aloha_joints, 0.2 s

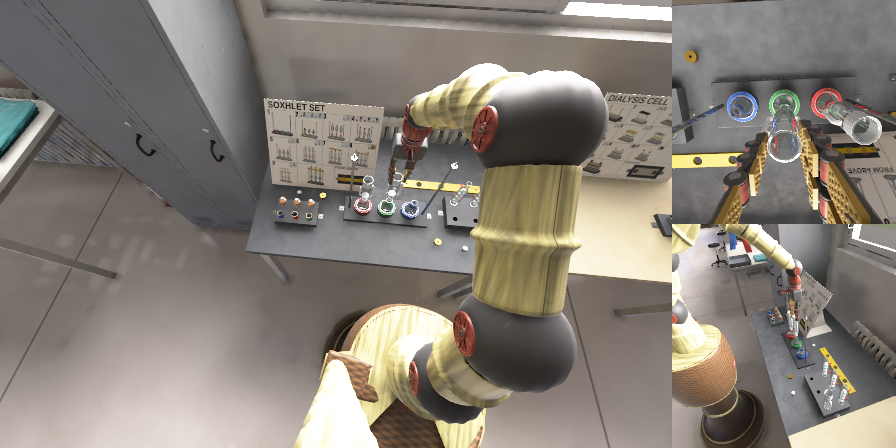R joints -15 18 30 87 0 45 5, 597 156 989, 0 0 -100, -19 98 0, 34. Torso joints 268. Base. Camera 36 211 1736, 40 12 -91, 29 -96 0
[-0.268, 0.309, 0.521, 1.526, -0.005, 0.783, 0.080, 0.26, 0.268, 0.000, 0.000, 0.000]

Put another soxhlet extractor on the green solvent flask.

[-0.269, 0.310, 0.523, 1.526, -0.005, 0.779, 0.081, 0.23, 0.268, 0.000, 0.000, 0.000]
